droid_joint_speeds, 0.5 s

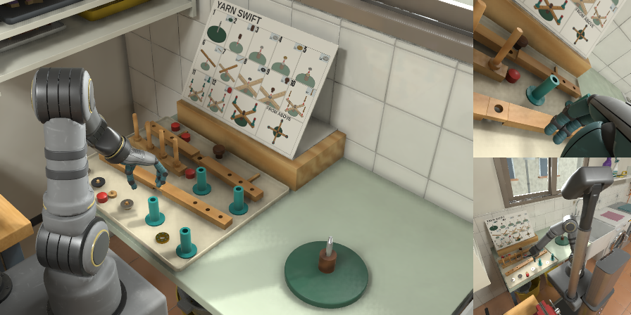R joints -29 10 22 130 -58 50 123, 355 190 88, 1 0 -100, 87 -50 1, 43, tips 12 11 105, 18 67 106, 3 67 105. Torso joints 579. Base. Camera -265 -717 991, 57 56 -61, 70 -72 0

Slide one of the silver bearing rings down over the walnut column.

[-0.13, 0.16, 0.05, -0.06, -0.05, 0.07, 0.20, 0.46, 0.000, 0.000, 0.000, 0.000, 0.000, 0.000, 0.000, 0.000, 0.000, 0.000, 0.000, 0.000, 0.000]
